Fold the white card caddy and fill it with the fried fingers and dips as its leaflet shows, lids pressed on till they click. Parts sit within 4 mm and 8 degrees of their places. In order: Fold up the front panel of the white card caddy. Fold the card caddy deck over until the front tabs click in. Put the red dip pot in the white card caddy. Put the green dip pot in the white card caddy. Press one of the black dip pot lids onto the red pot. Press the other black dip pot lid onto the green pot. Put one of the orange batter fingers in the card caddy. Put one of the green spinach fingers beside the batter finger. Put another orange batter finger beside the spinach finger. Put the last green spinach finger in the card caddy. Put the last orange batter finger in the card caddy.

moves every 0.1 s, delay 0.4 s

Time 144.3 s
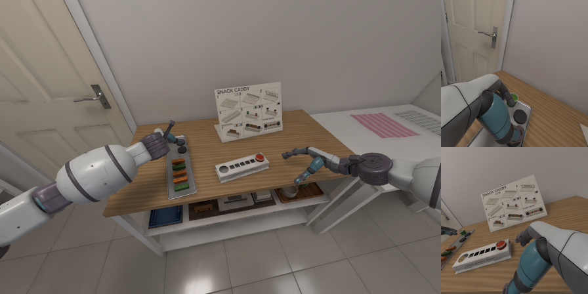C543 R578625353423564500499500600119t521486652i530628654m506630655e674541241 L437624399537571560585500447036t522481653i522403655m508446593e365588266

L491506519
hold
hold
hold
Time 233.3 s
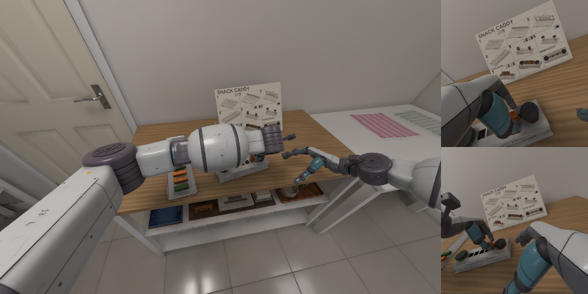C543 R578625353423564500499500600119t521486652i530628654m506630655e674541241 L540627374514599509541503409016t521467654i523417655m509446592e432576311

L439502494504502487500e427515459
L441503494504502487500e429514454
L441504493504502488500e433510451
L440503494504502488500e438507447
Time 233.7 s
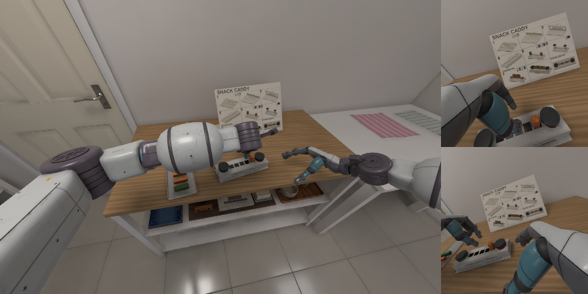C543 R578625353423564500499500600119t521486652i530628654m506630655e674541241 L523621372526596513540502408014t521466653i523418655m509446592e413575307

L439503494504502487500e441505443
L440503494504501487500e446503441
L440503494504501487500e451501440
L440503494504502487500e457498440
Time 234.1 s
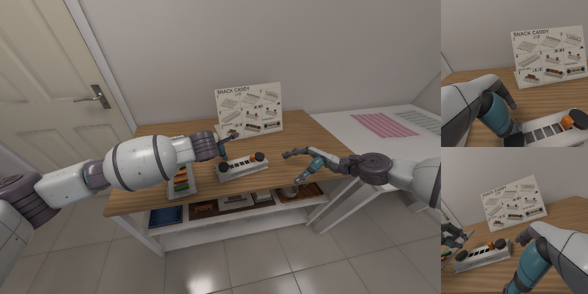C543 R578625353423564500499500600119t521486652i530628654m506630655e674541241 L499622370542589518538501407013t521465653i523418655m509446593e384580289

L441505494504502487500e462496441
L442506495504502488500e468493446
L446510495503501490500e475492454
L450514496503501492500e480493460
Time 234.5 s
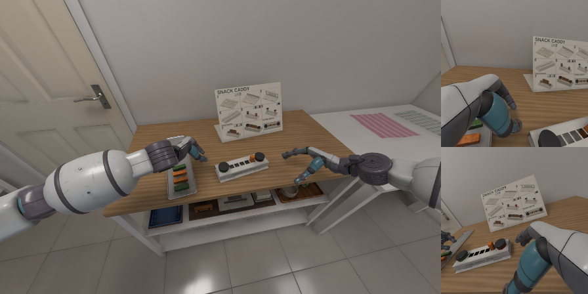C543 R578625353423564500500500600119t521486652i530628654m506630655e674541241 L475623368557579522536501407013t521465653i523418655m509446593e362581266

L456518496502500494500e486494469
L460521497502500495500
L467522497
L473522498
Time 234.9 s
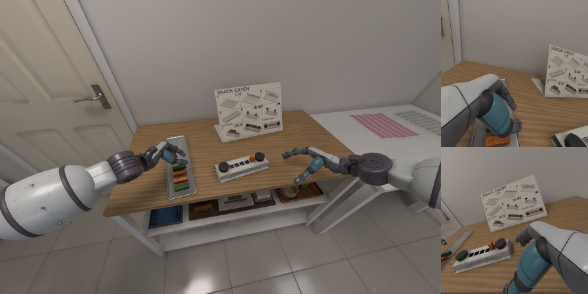C543 R578625353423564500499500600119t521486652i530628654m506630655e674541242 L453625366568569524534500406013t521465653i523418655m509446593e349579244

L485513499
L495505500
hold
hold
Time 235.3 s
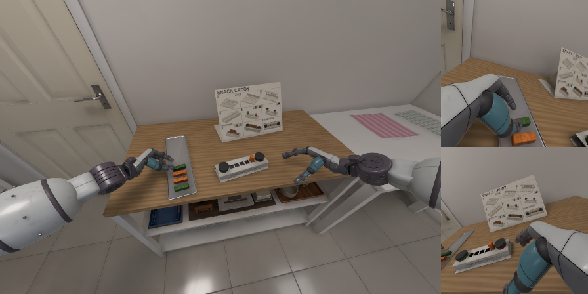C543 R578625353423564500499500600119t521486652i530628654m506630655e674541242 L438633365572564526533500406013t521465653i523418655m509446593e344577233

hold
hold
hold
hold
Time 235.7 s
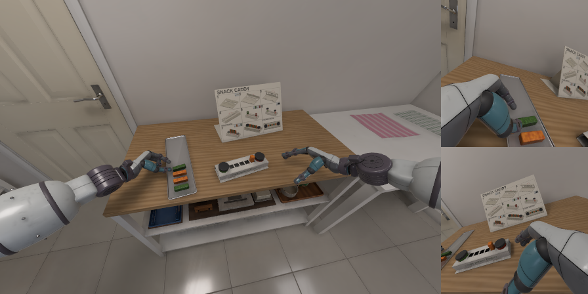C543 R578625353423564500499500600119t521486652i530628654m506630655e674541241 L435636365572564526533500406013t521465653i523418655m509446593e343577232

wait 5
L505508498500496500500
L510515497500492500500
L515517498500492500500
L515510503e510522503
L511506504
hold
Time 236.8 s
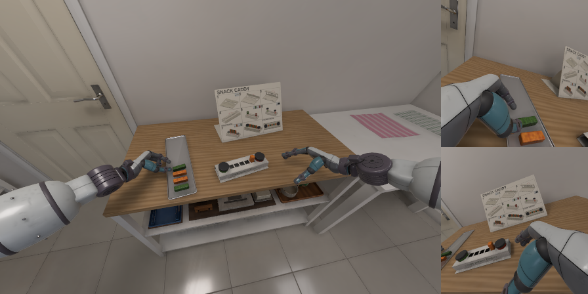C543 R578625353423564500499500600119t521486652i530628654m506630655e674541241 L436636365571564527535500406013t521465653i523418655m509446593e344579231

L501502500
Lt499498500i501503500
Lt499495500i501506500
Li501506500
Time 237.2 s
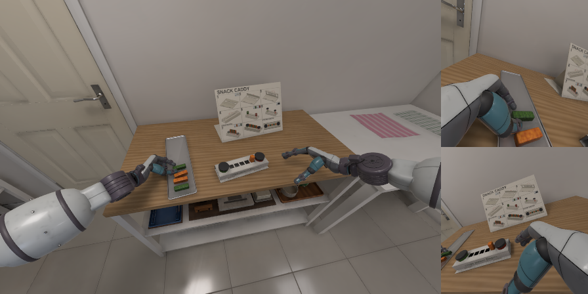C543 R578625353424564500499500600119t521486652i530628654m506630655e674541241 L441641366570564532542500409013t522465654i523418655m509446593e348588231

Lt498494500i500505500
Lt498498499i500502499
Lm500500499
Lm500500498
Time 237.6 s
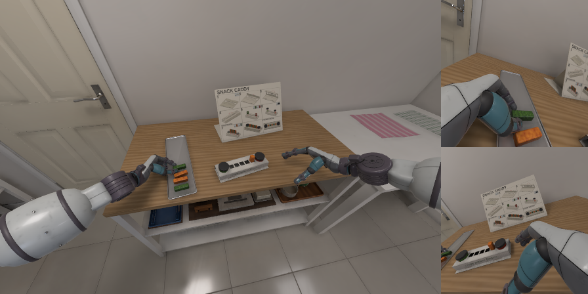C543 R578625353423564500499500600119t521486652i530628654m506630655e674541242 L441641365570564532542500409009t523463654i524422655m509446593e348588231

hold
hold
L499501500500500500500
hold
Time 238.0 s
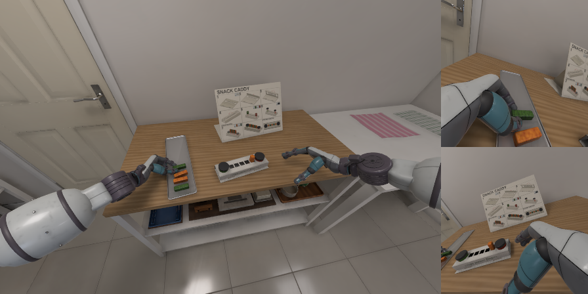C543 R578625353423564500499500600119t521486652i530628654m506630655e674541241 L441641365570564532542500409007t523462653i524424655m509446592e348589231

hold
L500501500
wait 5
L502492501
L504483502
L509474504
L513471505
L514470506e500490513
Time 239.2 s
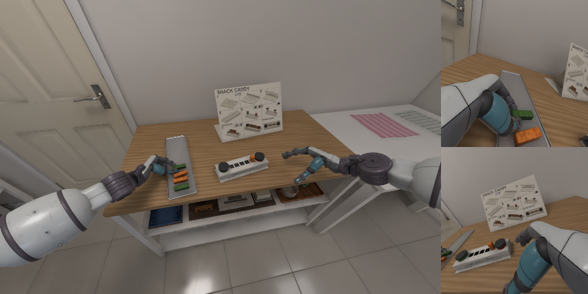C543 R578625353423564500499500600119t521486652i530628654m506630655e674541241 L441641365570564532542500409007t523462653i524424655m509446591e348589231

L512473505e500489513
L508483503
L503494501
Lt501499500
